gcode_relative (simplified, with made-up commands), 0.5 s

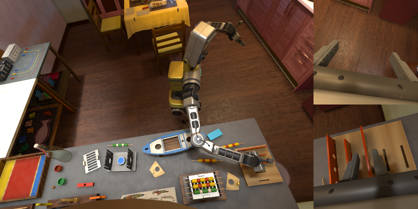R 518 -555 91, 65 17 -74, 25 -97 0, 28. L 426 378 285, 64 24 -73, 34 -94 0, 110. Base. Camera 44 -831 1226, -20 49 -85, 98 15 -15

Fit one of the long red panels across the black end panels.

T1 G91 G1 X8.7 Y3.4 Z-12.5 A0.3 B-0.1 C0.3 S27.8
